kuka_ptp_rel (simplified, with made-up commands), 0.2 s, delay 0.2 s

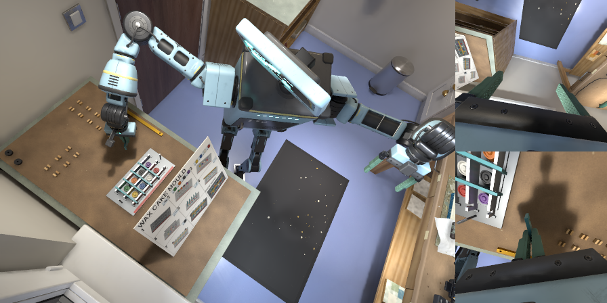R joints 63 127 -76 117 -76 55 -11, 185 -609 948, 1 0 -100, 2 -100 0, 5. L joints 126 62 -54 108 -72 116 -156, 402 325 1279, 29 -17 -94, 51 86 0, 110. Torso joints 453. Base. Camera 656 -334 1974, -40 16 -90, -1 98 18

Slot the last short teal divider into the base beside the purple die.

R: PTP_REL {A1 -0.81, A2 -1.68, A3 2.89, A4 3.11, A5 -2.38, A6 1.02, A7 -2.02}
R: GRIP(0.1)
